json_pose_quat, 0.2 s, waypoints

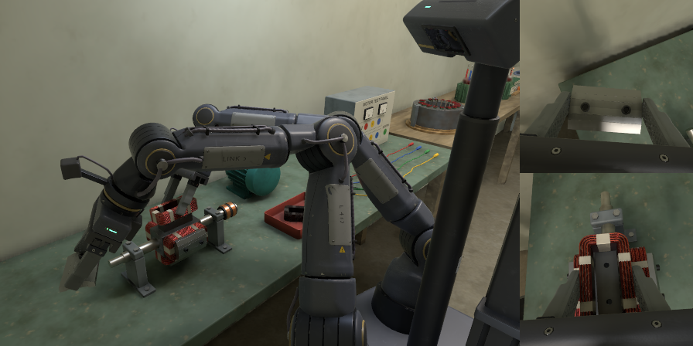R 515 205 163, -8 59 -80, 99 0 -10, 55. L 364 471 224, 29 53 -79, 88 -48 0, 80. Base. Camera -178 607 599, 65 -64 -41, -70 -71 1
{"right": {"position": [0.515, 0.205, 0.163], "rotation": [0.253, -0.683, -0.659, -0.187], "gripper": 0.055}, "left": {"position": [0.364, 0.471, 0.224], "rotation": [0.163, -0.815, -0.483, -0.277], "gripper": 0.080}, "base": [0.000, 0.000, 0.000]}

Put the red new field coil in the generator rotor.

{"right": {"position": [0.512, 0.204, 0.159], "rotation": [0.236, -0.665, -0.670, -0.232], "gripper": 0.045}, "left": {"position": [0.363, 0.470, 0.225], "rotation": [0.158, -0.817, -0.480, -0.277], "gripper": 0.070}}
